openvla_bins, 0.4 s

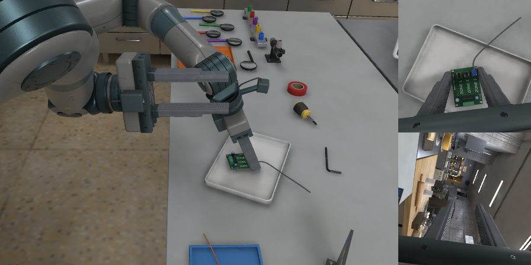R 37 -66 644, 99 1 -11, -4 -88 -47, 45. L 128 60 966, 36 70 62, 16 60 -78, 55. Camera 652, 4 -79 -61

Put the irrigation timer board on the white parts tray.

128 128 128 128 128 128 89 128 126 126 128 128 128 143
